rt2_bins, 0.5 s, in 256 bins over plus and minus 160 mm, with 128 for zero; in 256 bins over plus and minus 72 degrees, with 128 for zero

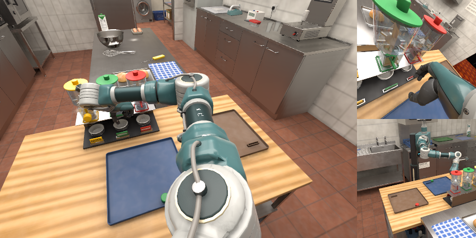R 496 -527 180, 11 -5 -99, -26 -96 2, 41, tips 15 19 125, 23 75 125, 6 75 125, -10 40 66, -21 39 59. Base. Head -71 42. Camera 84 -82 677, 24 -70 -67, -95 -32 0

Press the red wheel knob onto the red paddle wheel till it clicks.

0 126 126 128 128 128 128 146 128 128 128 128 128 128 128 128 128 128 128 128 128 128 128 71 89 106 128 128
